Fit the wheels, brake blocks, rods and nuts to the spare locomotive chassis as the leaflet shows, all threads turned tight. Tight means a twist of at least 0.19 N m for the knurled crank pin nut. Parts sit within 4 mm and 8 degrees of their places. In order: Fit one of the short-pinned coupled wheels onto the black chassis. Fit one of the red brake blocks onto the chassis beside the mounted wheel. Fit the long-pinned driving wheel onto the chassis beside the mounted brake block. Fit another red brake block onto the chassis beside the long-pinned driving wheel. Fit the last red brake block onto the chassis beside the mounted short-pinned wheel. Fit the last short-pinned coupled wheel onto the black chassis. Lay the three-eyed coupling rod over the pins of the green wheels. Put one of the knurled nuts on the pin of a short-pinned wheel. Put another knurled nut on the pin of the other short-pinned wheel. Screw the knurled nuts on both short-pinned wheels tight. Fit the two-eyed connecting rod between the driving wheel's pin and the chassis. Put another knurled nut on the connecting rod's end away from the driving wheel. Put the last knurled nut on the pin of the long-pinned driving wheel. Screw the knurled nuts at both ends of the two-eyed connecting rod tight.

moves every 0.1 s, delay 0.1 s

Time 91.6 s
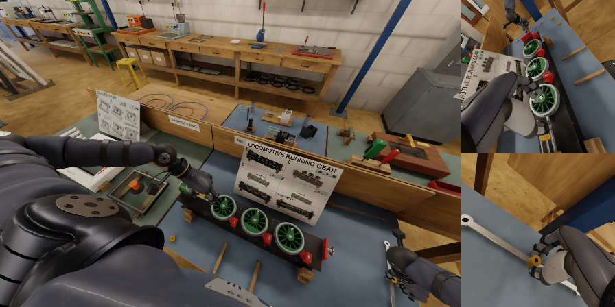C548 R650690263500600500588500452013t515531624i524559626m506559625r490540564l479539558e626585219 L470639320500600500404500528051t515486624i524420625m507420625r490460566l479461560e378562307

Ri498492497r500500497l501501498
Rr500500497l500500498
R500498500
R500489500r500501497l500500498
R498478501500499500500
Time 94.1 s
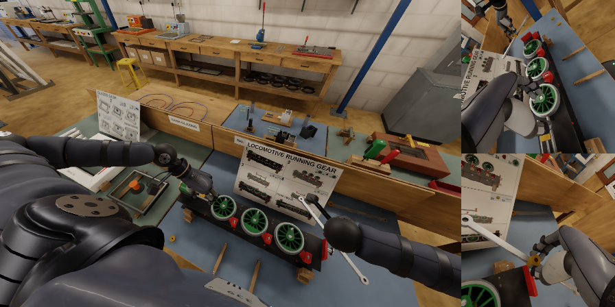C548 R581647294500600500591500542012t515532624i525559626m506558625r489543556l478542551e623579242 L470639320500600500404500528051t515486624i524420625m507420625r490460566l479461560e378562307

R460491515500485500500e484503531
R460492515500486501500e482502530
R460493515500486501500e479502530
R459493515501486500500e479502529
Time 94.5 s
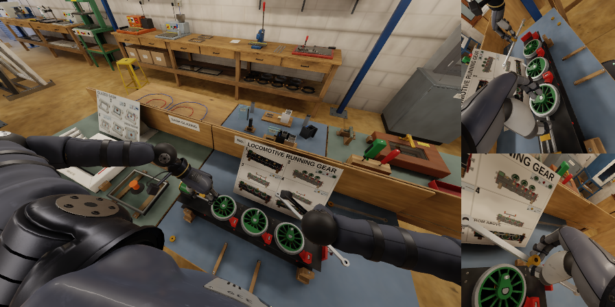C548 R563643300500600499579500561012t515532624i525559626m506558625r489543556l478542551e616580256 L470639320500600500404500528051t515486624i524420625m507420625r490460566l479461560e378562307

R459494514501486500500e477502528
R459495514500485500500e477499527
R459496513500485501500e476499525
R459497513500485501500t504516495i497488496e477500522
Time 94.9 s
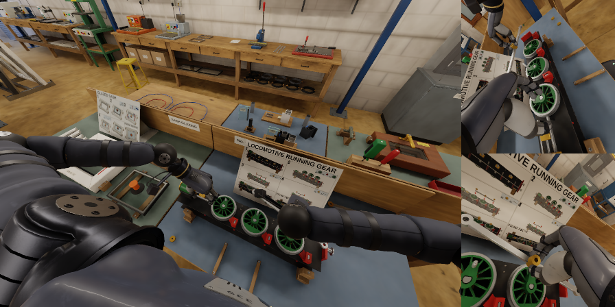C548 R545641307501600500564500577012t515532624i525559626m506558625r489543556l478542551e606581268 L470639320500600500404500528051t515486624i524420625m507420625r490460566l479461560e378562307

R460498512500485500500e475500521
R464500511500486500500e477499518
R475504507500491501500e484501511
R487507504501495501500
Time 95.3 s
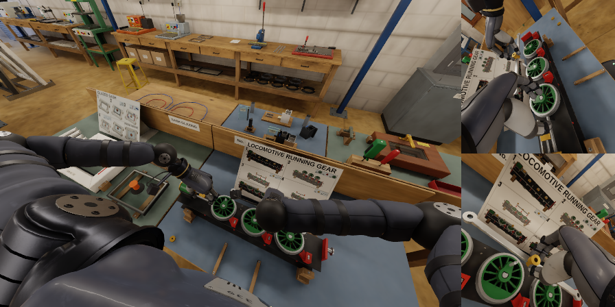C548 R527641312501600499545500589012t516532624i524560626m506558625r489543556l478542551e595580278 L470639320500600500404500528051t515486624i524420625m507420625r490460566l479461560e378562307

R496506501
R500502499500500500500t501516495
hold
hold
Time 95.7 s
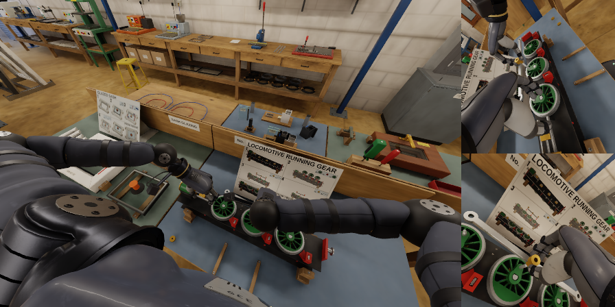C548 R524643314500600500541500591012t516532624i524560626m506558625r489543556l478542551e592582279 L470639320500600500404500528051t515486624i524420625m507420625r490460566l479461560e378562307

hold
R500499500500498500500
R501500499500497500500
R501501499500497500500
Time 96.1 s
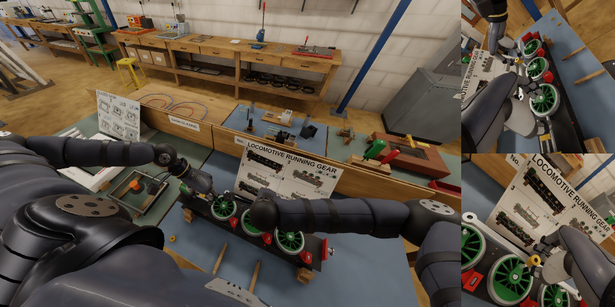C548 R524643313500600500540500592012t515532624i524560626m506558625r489543556l478542551e593581279 L470639320500600500404500528051t515486624i524420625m507420625r490460566l479461560e378562307

R501501499500497500500
R500500499500496500500
R500500499
R500502500500498500500
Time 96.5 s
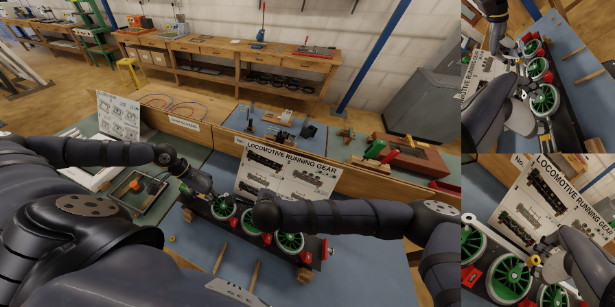C548 R524644313500600499535500594012t515532624i524560626m506558625r489543556l478542551e594581278 L470639320500600500404500528051t515486624i524420625m507420625r490460566l479461560e378562307

R500503500
R500503500
R500503499
R500504499
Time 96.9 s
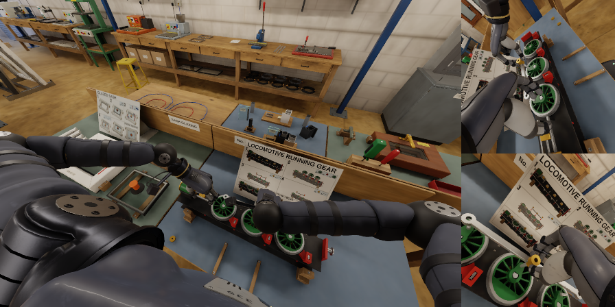C548 R524646313500600499534500594012t515532624i524560626m506558625r489543556l478542551e594582278 L470639320500600500404500528051t515486624i524420625m507420625r490460566l479461560e378562307

R500503500
R500501500
Rm500497499
hold
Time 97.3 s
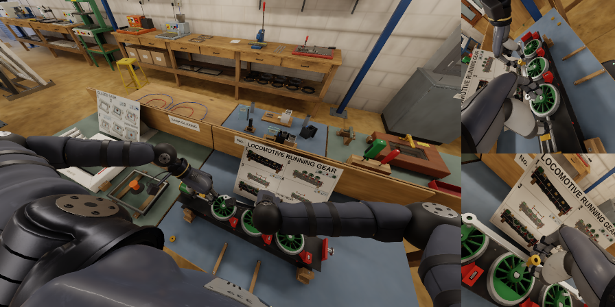C548 R524647313500600499534501594012t515532624i524560626m506558625r489543556l478542551e594582278 L470639320500600500404500528051t515486624i524420625m507420625r490460566l479461560e378562307

hold
R500502500501501501500
R500506500501502502500
R500507500501502502500
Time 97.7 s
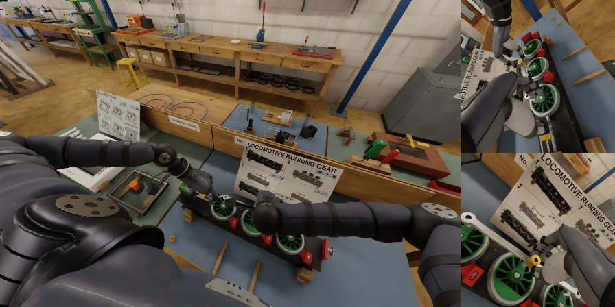C548 R524648313500600500534500594012t515532624i524560626m506558625r489543556l478542551e594583277 L470639320500600500404500528051t515486624i524420625m507420625r490460566l479461560e378562307

R499506500501502501500
R499505500
R499504500e499499501
R500503500
